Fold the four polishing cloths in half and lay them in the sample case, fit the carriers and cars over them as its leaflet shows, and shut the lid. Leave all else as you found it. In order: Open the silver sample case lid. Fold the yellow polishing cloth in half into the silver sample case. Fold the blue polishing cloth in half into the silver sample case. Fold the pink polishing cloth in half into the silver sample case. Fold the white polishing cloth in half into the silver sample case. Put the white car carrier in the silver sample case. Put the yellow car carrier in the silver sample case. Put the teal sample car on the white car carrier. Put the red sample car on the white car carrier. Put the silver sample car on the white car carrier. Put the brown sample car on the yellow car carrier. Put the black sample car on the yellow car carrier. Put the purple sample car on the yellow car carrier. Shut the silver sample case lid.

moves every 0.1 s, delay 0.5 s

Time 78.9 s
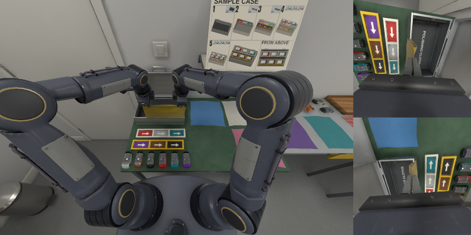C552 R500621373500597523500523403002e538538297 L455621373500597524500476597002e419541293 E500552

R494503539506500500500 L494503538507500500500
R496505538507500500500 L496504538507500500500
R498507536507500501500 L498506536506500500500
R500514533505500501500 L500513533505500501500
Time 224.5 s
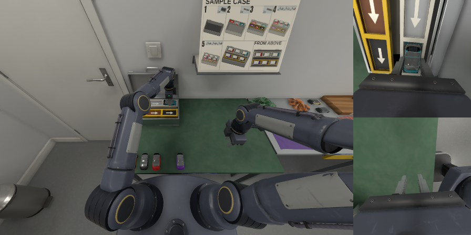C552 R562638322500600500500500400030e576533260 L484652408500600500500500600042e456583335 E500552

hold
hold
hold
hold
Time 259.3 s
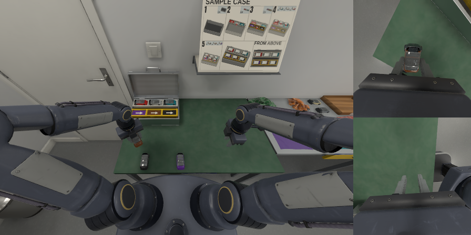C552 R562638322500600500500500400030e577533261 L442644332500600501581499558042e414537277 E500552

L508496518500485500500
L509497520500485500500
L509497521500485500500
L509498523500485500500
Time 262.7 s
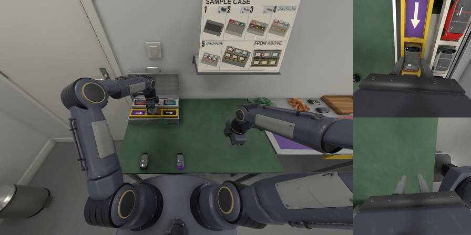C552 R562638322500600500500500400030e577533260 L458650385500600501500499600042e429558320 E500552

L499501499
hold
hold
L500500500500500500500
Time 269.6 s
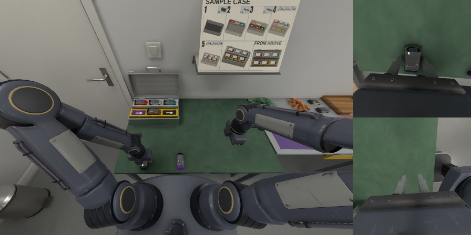C552 R562638322500600500500500400030e577533261 L451672308500600500600500502057e415544297 E500552

hold
hold
hold
hold
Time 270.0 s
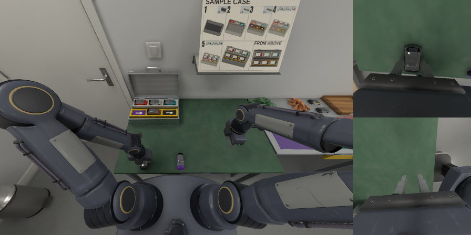C552 R562638322500600500500500400030e577533261 L451672308500600500600500502042e415544297 E500552

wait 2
L500494499
L500488500
L499481500
L500474502500499500500
L503468508500495500500
L507465516500490500500
L510470521500487500500
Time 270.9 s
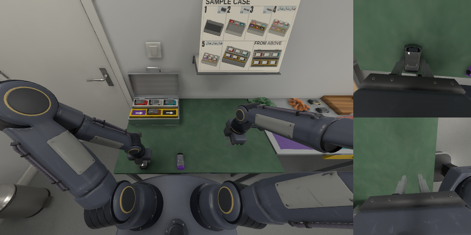C552 R562638322500600500500500400030e577533261 L451669308500600500600500502042e415543294 E500552

L511478523500486500500
L511485522500486500500
L510489520500485500500
L509490519500485500500
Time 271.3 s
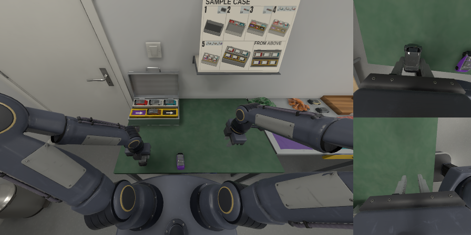C552 R562638322500600500500500400030e577533261 L452656312500600500600500510042e414537280 E500552

L509491517500485500500
L510492516501485500500
L510492516501485500500
L511492516500485500500
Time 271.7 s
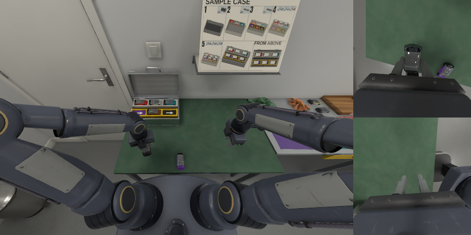C552 R562638322500600500500500400030e577533261 L457649322500600500595500531042e415537282 E500552

L510493516500485500500
L510494515500485500500
L510494515501486500500
L511495516501486500500
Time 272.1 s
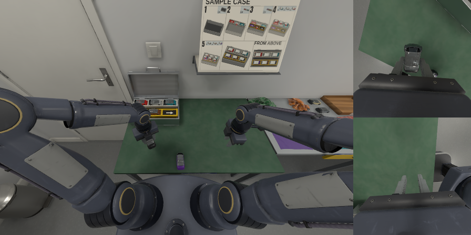C552 R562638322500600500500500400030e577533261 L461645330500600500585500552042e417538286 E500552

L511496517500485500500
L511497518500485499500
L511497519501485499500
L511497520501485500500
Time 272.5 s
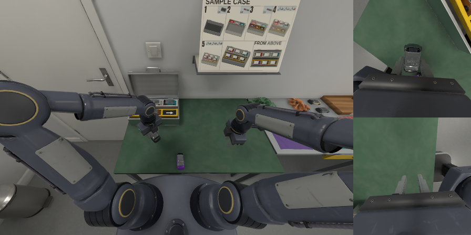C552 R562638322500600500500500400030e577533261 L466642337500600500571500570042e420539291 E500552

L511497521500485500500
L511498522500485500500
L512499524500485500500
L514499528501486500500
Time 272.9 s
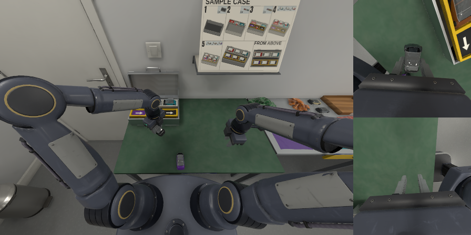C552 R562638322500600500500500400030e577533261 L470641345500600500554500584042e424541297 E500552

L514500532501486500500
L516501536500486500500
L516502540500485500500
L512504540501486500500
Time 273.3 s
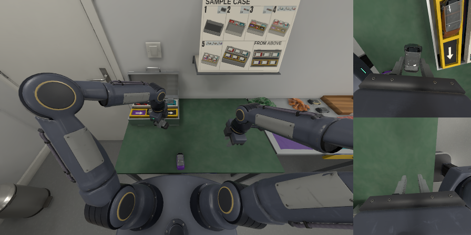C552 R562638322500600500500500400030e576533261 L476640356500600500533500595042e429544305 E500552

L507506536501488500500
L503511527501493500500
L501515518
L499513509
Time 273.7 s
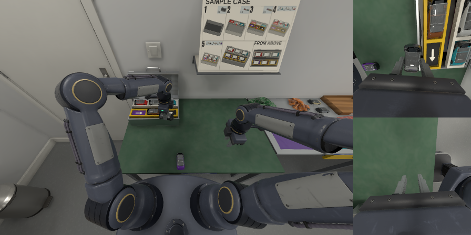C552 R562638322500600500500500400030e576533260 L483641372500600499511501599042e438552315 E500552

L499509503
L499504499
hold
hold
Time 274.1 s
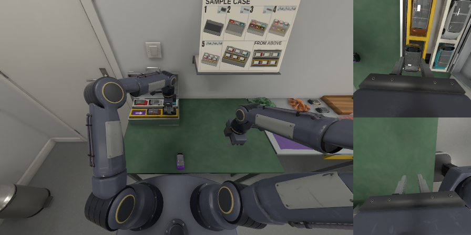C552 R562638322500600500500500400030e576533260 L485646384500600500500500600042e443560323 E500552

hold
hold
hold
L499500500
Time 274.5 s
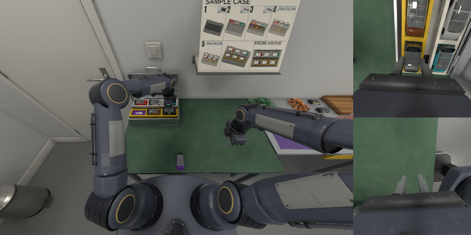C552 R562638322500600500500500400030e576533260 L485649385500600500500500600042e444561324 E500552

L499501500
L499502499
L499502499
L499502499
L499502499
L500502499
L500502499
L500502499
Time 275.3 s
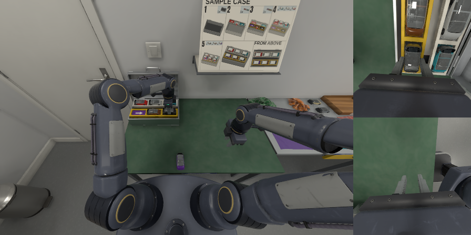C552 R562638322500600500500500400030e576533260 L484649385500600500500500600042e444562325 E500552

L499502499
L499502499
L500502499
hold
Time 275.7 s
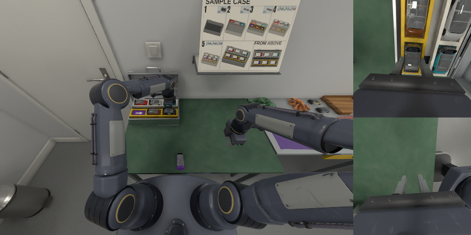C552 R562638322500600500500500400030e576533260 L484651385500600500500500600042e444562325 E500552

L499499499
L499499499
hold
hold
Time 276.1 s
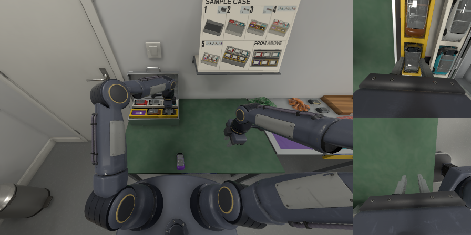C552 R562638322500600500500500400030e576533260 L484652385500600500500500600042e444562325 E500552

hold
hold
L500499499500500500512
hold
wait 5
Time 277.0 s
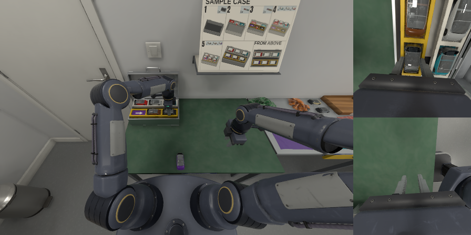C552 R562638322500600500500500400030e576533260 L484652385500600500500500600042e444562325 E500552

hold
L499492499
L499485497500500500503
L500479487500501499500
L500478475500502499500
L500484467500506500500
L501493465500510500500
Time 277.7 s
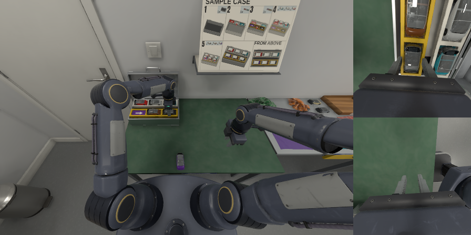C552 R562638322500600500500500400030e576533260 L484652385499600500500500600054e444562325 E500552

L502498471500514500500
L504500477499517500500
L506500481499518500500
L508500483500517500500
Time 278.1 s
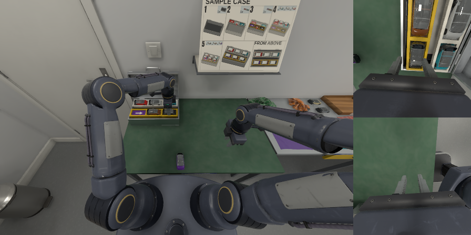C552 R562638322500600500500500400030e576533260 L484643378500600501503499600057e440554318 E500552

L509500484500518500500
L510500484500518500500
L509501481500518500500
L509501478500518500500
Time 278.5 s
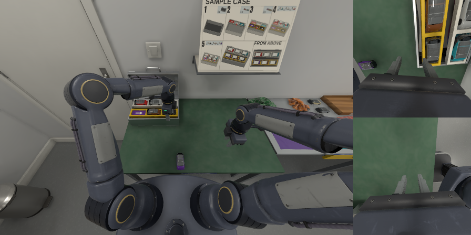C552 R562638322500600500500500400030e576533260 L486643366500600500525500597057e438550314 E500552

L508502475500517500500
L508504473500517500500
L508506472500518500500
L509507470500518500500
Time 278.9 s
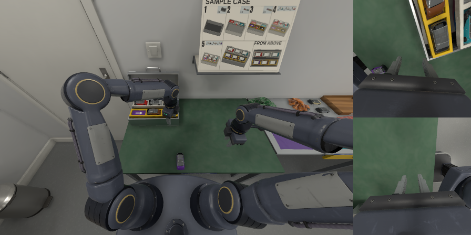C552 R562638322500600500500500400030e576533260 L490643359500600500550500587057e437549313 E500552

L509508469500517499500
L508509467500518499500
L507510467500518500500
L507510468500517500500
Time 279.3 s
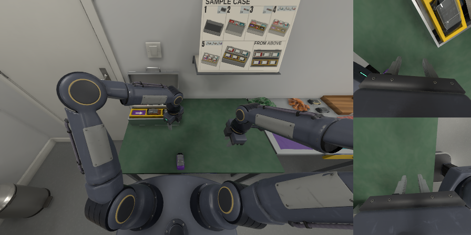C552 R562638322500600500500500400030e576533260 L494645349500600500571500570057e437547311 E500552

L507511467500518500500
L506512467500517500500
L505514466500517500500
L504517466500517500500
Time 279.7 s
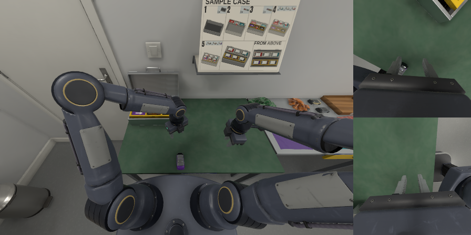C552 R562638322500600500500500400030e576533261 L498649335501600500588499548057e438546309 E500552

L502520471499514500500
L501521477499511500500
L500517485500507500500
L499512490500504500500
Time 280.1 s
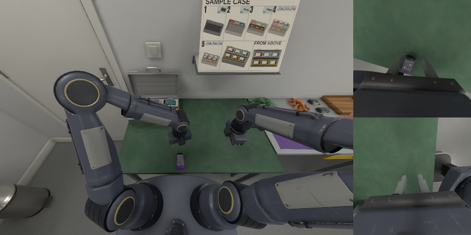C552 R562638322500600500500500400030e576533261 L501654321500600501597499523057e442546310 E500552

L499506495
L499502498
hold
hold
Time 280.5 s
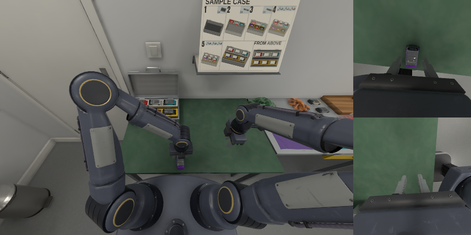C552 R562638322500600500500500400030e576533261 L502663310500600500600500503057e448548312 E500552

hold
L500501500
L500504500
L499507500
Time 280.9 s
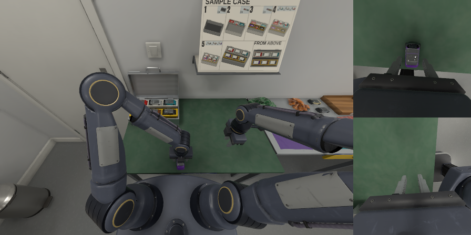C552 R562638322500600500500500400030e576533261 L502665308500600500600500501057e449549313 E500552

L499509499501499500500
L500510499
L500509499
L500506500
L499504500500499500500
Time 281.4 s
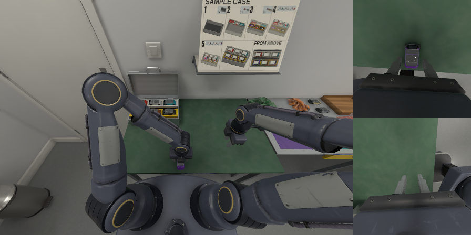C552 R562638322500600500500500400030e576533261 L502667308500600500600500501057e450550314 E500552

hold
hold
L500499499
hold
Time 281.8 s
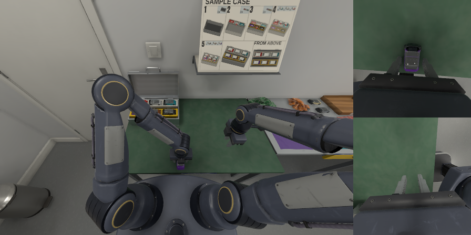C552 R562638322500600500500500400030e576533261 L502671308500600500600500502057e454551315 E500552

L500499499500500500479
hold
L499500499
hold
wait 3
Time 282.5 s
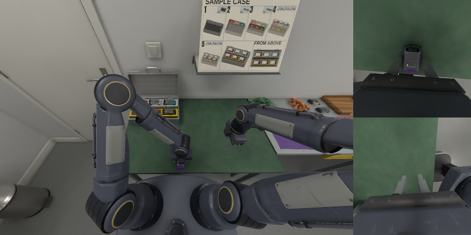C552 R562638322500600500500500400030e576533261 L502672308500600500600500503057e454552316 E500552

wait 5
L499494499
L499487499
L499480500
L498474501500499500500
L493468508500495500500
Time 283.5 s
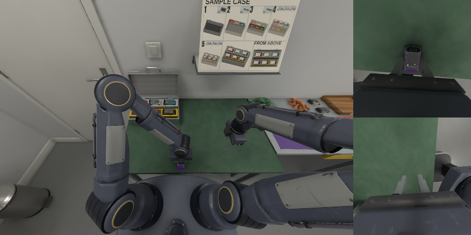C552 R562638322500600500500500400030e576533261 L502672308500600500600500503042e454552316 E500552

L486466516500490500500
L480471522500488500500
L478479523500487500500
L477485522500486500500
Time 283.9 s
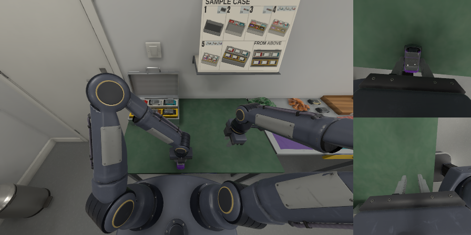C552 R562638322500600500500500400030e576533261 L502665309500600500600500503042e448548312 E500552

L478488520500485500500
L479490518500485500500
L478491518500484500500
L478492517500484500500
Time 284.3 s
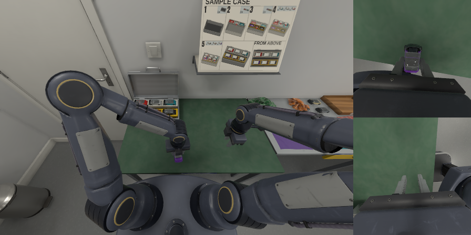C552 R562638322500600500500500400030e576533261 L496652316500600500598500518042e435543305 E500552

L477492517500484500500
L477492517500485500500
L477493517500485500500
L477494516500485501500
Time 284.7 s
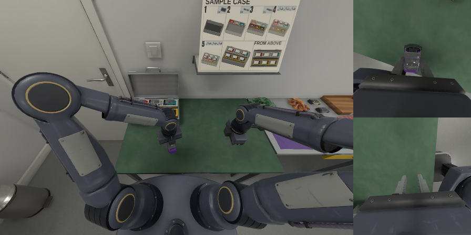C552 R562638322500600500500500400030e576533261 L486647325501600500592499540042e428541299 E500552

L477494517501485501500
L476495517501485500500
L476496518500484500500
L476496519500484500500
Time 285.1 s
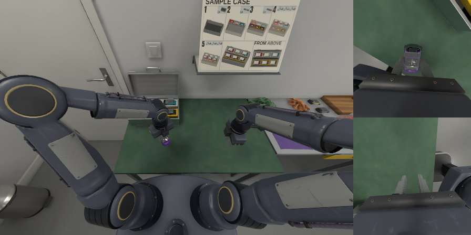C552 R562638322500600500500500400030e576533261 L476644333501600500580499560042e423540295 E500552

L476497520500485500500
L475497520500485500500
L475498521500484500500
L476499523500485500500
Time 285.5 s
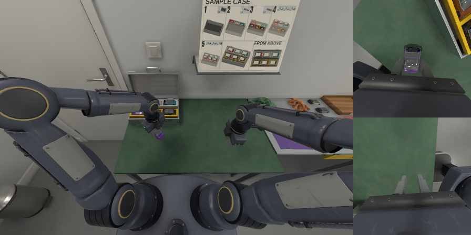C552 R562638322500600500500500400030e576533261 L466642341501600500563499577042e420540293 E500552

L475499525500486501500
L473499528501486501500
L470501530501487500500
L470502532500488500500
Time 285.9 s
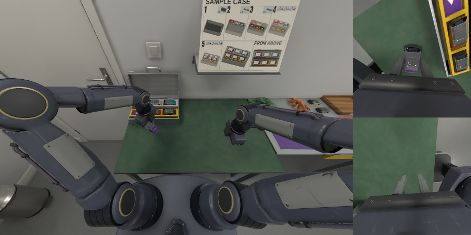C552 R562638322500600500500500400030e577533261 L455641350501600500543500590042e418542294 E500552

L471502535500487500500
L478503536501487500500
L485506534501489500500
L493511527500494501500
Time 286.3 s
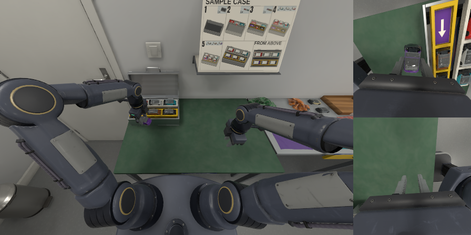C552 R562638322500600500500500400030e577533261 L444641362500600500522500598042e416545299 E500552

L498514518500498501500
L500513509
L500509503
L500504500
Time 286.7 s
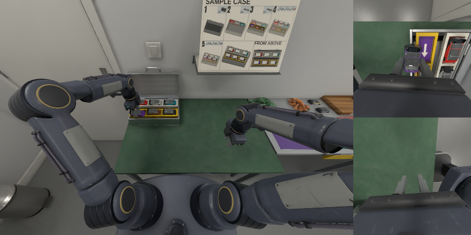C552 R562638322500600500500500400030e577533260 L433642378501600500503500600042e416553309 E500552

L500501499
hold
hold
hold
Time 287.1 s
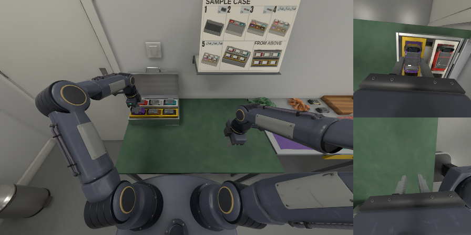C552 R562638322500600500500500400030e577533260 L431648385500600500500500600042e417558315 E500552

hold
hold
L500500498
L500502498
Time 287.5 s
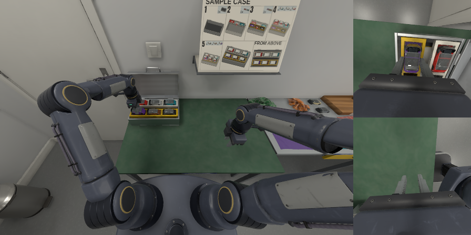C552 R562638322500600500500500400030e577533260 L431649385500600500500500600042e417558315 E500552

L500502499
L500502499
L500502499
L500502499
L500502499
L500502499
L501502499
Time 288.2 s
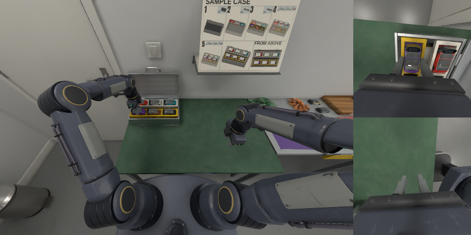C552 R562638322500600500500500400030e577533260 L431650385500600500500500600042e417558315 E500552

L501502499
L500501499
L500500499
L500499499
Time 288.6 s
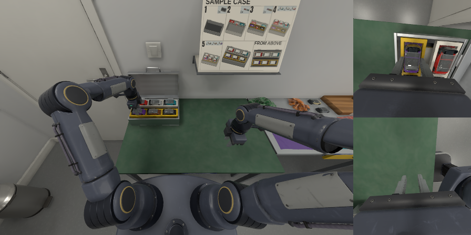C552 R562638322500600500500500400030e577533260 L431651385500600500500500600042e417559315 E500552

hold
hold
hold
hold
hold
L500499499500500500512
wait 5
